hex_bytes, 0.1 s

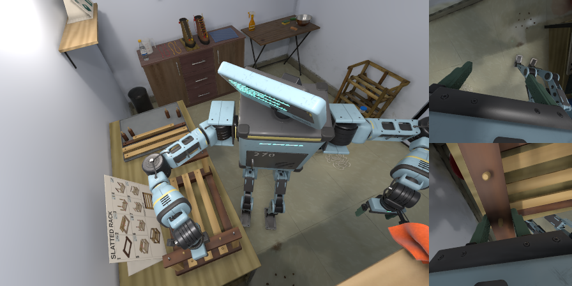R -128 865 181, 9 100 2, -32 1 95, 42. L 618 948 311, 0 100 0, -99 0 14, 110. Base. Camera 1084, -7 77 63, 100 9 0

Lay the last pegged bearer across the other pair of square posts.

7FF7FA80A800800800B57800800800800800800000800800800
